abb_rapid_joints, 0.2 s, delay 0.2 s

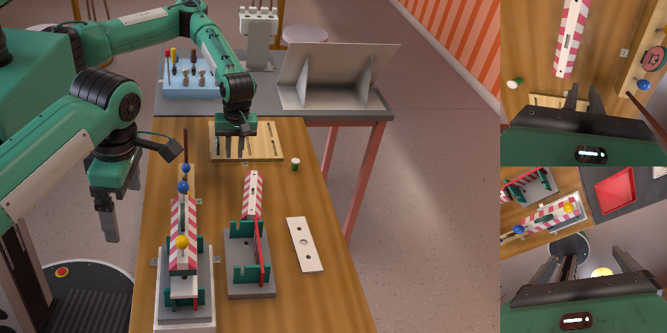R joints 132 62 -99 126 -58 101 -114, 392 -274 358, 0 0 -100, 0 -100 0, 110. L joints 93 48 -98 113 90 -84 -16, 534 211 117, 0 0 -100, -99 -17 0, 21. Torso joints 593. Base. Camera 604 -783 890, -2 77 -63, 99 8 7
T_ROB_R: MoveAbsJ [132.0,62.5,-99.2,126.3,-57.7,101.0,-114.5], vmax, fine, tool0;
T_ROB_R: g_MoveTo 110.0;
T_ROB_L: MoveAbsJ [93.3,48.0,-98.0,112.5,89.6,-83.9,-16.0], vmax, fine, tool0;
T_ROB_L: g_MoveTo 21.4;
Set_torso [592.7];
Set_base [0.0,0.0,0.0];

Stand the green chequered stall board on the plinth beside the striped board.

T_ROB_R: MoveAbsJ [131.7,62.6,-99.5,126.7,-58.1,100.6,-114.4], vmax, fine, tool0;
T_ROB_L: MoveAbsJ [93.5,63.2,-98.9,117.6,88.8,-84.3,-25.5], vmax, fine, tool0;
Set_torso [596.8];
Set_base [-0.1,-0.1,0.0];
